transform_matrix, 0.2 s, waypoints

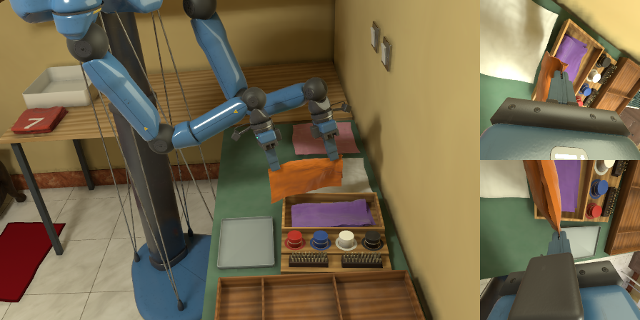R 482 91 966, 35 -5 -94, 77 -56 31, 2. L 596 247 966, 34 -4 -94, 78 -55 30, 2. Base. Camera 1301 -835 1798, -61 58 -54, 73 68 -9
right matrix: 0.539 0.768 0.346 0.482 0.828 -0.559 -0.049 0.091 0.156 0.313 -0.937 0.966; gripper: 0.002
left matrix: 0.535 0.775 0.336 0.596 0.831 -0.555 -0.042 0.247 0.154 0.302 -0.941 0.966; gripper: 0.002
base: 0.000 0.000 0.000

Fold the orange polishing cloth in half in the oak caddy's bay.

right matrix: 0.605 0.710 0.360 0.501 0.775 -0.628 -0.065 0.099 0.181 0.318 -0.931 0.965; gripper: 0.000
left matrix: 0.601 0.718 0.351 0.629 0.779 -0.625 -0.056 0.244 0.179 0.307 -0.935 0.965; gripper: 0.000
